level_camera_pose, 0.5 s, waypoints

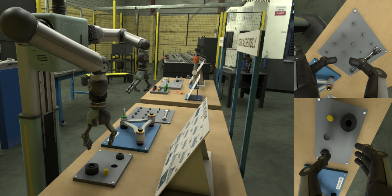R -177 411 872, 1 100 -1, -100 1 -9, 63, tips 0 -42 145, 23 38 146, 0 39 147, -23 39 147. L -26 350 1563, -1 100 1, 89 1 45, 27, tips 0 23 129, 23 -101 131, 0 -21 130, -23 -102 129. Base. Camera 499, 1 24 97, 100 -3 0
R456603468501600499400501491063t500500500i500500500m500500500r500500500 L494588641499600501589501545027t500500500i500500500m500500500r500500500 B500500500

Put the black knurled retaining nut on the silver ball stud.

R452610449499600500405499468063 L494587641499600501589501545027t500499500i500497498r500501501
